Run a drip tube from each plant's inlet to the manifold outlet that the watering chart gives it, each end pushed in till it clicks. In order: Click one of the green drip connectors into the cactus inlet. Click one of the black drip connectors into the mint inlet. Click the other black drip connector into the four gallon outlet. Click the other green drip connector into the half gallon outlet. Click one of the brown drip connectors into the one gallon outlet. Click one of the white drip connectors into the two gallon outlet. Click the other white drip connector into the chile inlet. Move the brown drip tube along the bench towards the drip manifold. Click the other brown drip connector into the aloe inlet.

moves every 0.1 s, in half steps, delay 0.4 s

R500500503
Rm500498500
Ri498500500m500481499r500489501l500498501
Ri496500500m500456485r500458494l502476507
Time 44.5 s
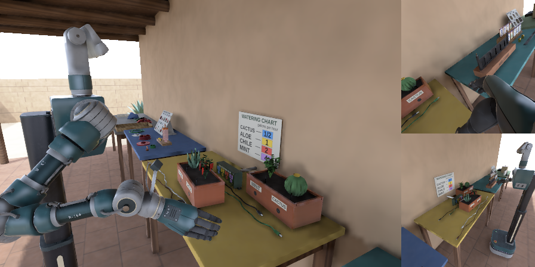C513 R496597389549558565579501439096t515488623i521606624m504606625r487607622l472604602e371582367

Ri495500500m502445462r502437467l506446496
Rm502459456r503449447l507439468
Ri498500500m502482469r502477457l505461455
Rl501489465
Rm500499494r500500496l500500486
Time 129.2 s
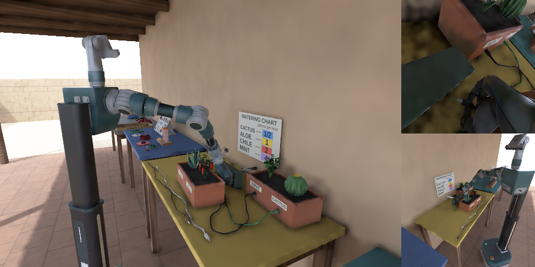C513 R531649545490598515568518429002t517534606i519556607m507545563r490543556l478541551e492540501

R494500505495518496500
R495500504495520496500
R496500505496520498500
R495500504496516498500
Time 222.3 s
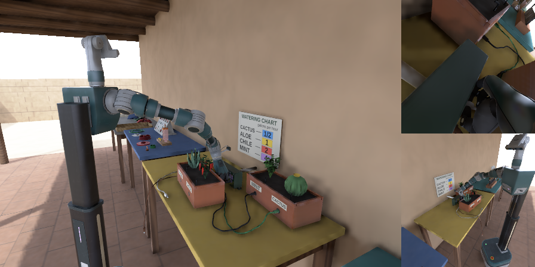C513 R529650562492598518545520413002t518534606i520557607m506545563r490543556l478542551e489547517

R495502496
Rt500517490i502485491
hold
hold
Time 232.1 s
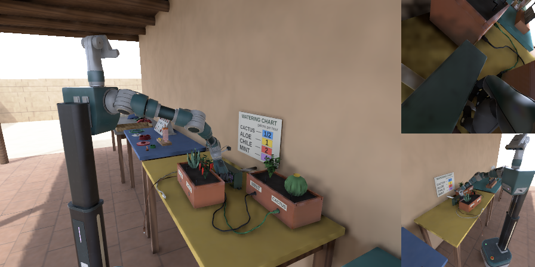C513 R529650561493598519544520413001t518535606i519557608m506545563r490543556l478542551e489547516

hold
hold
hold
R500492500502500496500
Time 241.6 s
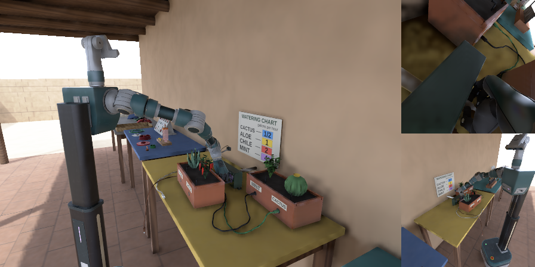C513 R529650560494598520544520412001t517534606i519556608m506545563r490543556l478542551e489547515

R504502489501498502500
R504496489
R504492492
R502490499
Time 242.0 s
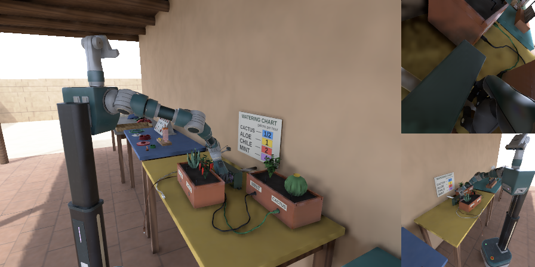C513 R529651560495598519544520412001t517534606i519556608m506545563r490543556l478542551e489547515

R500492503
R496496505
R495502506
R495508506
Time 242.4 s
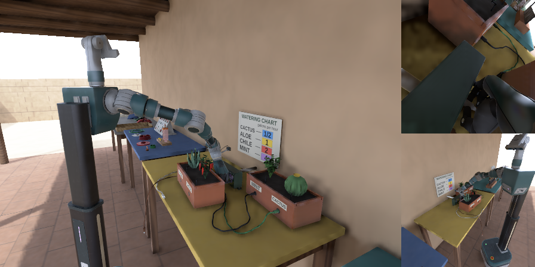C513 R529650560494598519544520412001t517534606i519556608m506545563r490543556l478542551e489547514

R496512501
R499512496
R503512490
R503508488
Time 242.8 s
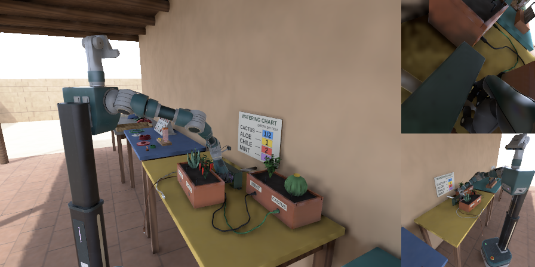C513 R529650560494598519544520412001t517534606i519557608m506545563r490543556l478542551e489547515

R505504486
R503500490
R502498496
hold
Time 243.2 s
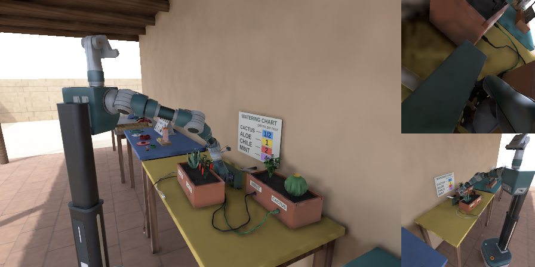C513 R529651561495598519544520413001t517534606i519556608m506545563r489543556l478542551e489548516

R500500497
hold
hold
hold
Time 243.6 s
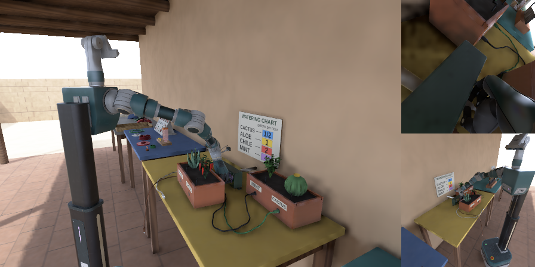C513 R529650560494598519544520412001t517534606i519556608m506545563r489543556l478542551e489547515

hold
R503500498
R505500496
hold
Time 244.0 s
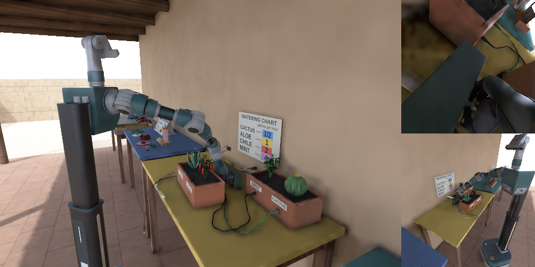C513 R530650560494598519544520412001t517534606i519556608m506545563r490543556l478542551e489547515

R502502496
hold
hold
R502500499501504502500
R501496502501508502500
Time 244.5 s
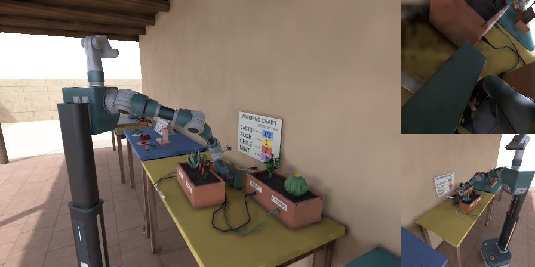C513 R530650561494598519544520412001t517534606i519556608m506545563r489543556l478542551e489547515

R502496503
R504496502503504500500
R507498502
R510498503t504518490
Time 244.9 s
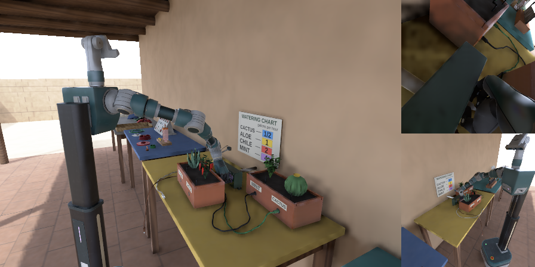C513 R530650561494598519543520412001t517534606i519556608m506545563r489543556l478542551e489548516

R507498502500502500500
hold
hold
R504498499
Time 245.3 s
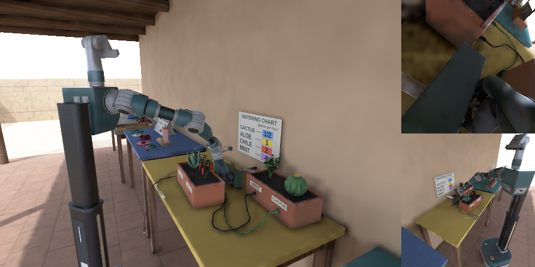C513 R531650561495598520540521410001t516535606i519556608m506545563r489543556l478542551e489548517

R508498501498500507500
R512496503496498511500
R512498503500492503500
R511500502507488492500
